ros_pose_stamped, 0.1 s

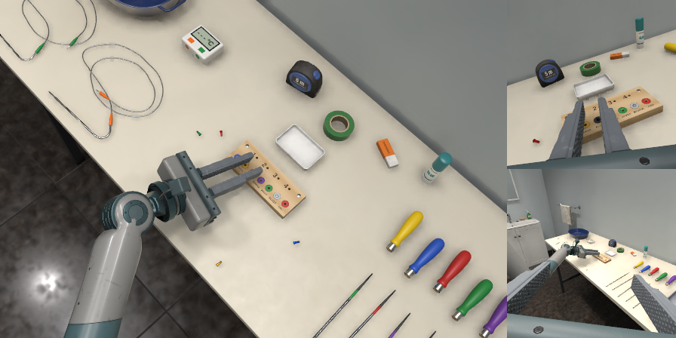R 596 -19 401, -18 95 -27, 97 13 -21, 128. L 486 736 45, 78 53 -34, 53 -84 -10, 22. Camera 440 331 934, 5 41 -91, 100 2 7
right_pose: {position: {x: 0.5961, y: -0.0190, z: 0.4013}, orientation: {x: -0.573, y: -0.554, z: -0.330, w: 0.506}}
right_gripper: {position: 0.1280}
left_pose: {position: {x: 0.4858, y: 0.7363, z: 0.0455}, orientation: {x: -0.794, y: -0.200, z: -0.540, w: 0.197}}
left_gripper: {position: 0.0221}

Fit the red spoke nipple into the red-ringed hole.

right_pose: {position: {x: 0.5958, y: -0.0189, z: 0.4017}, orientation: {x: -0.572, y: -0.554, z: -0.330, w: 0.506}}
left_pose: {position: {x: 0.4771, y: 0.7499, z: 0.0626}, orientation: {x: -0.890, y: -0.093, z: -0.394, w: 0.208}}
left_gripper: {position: 0.0236}
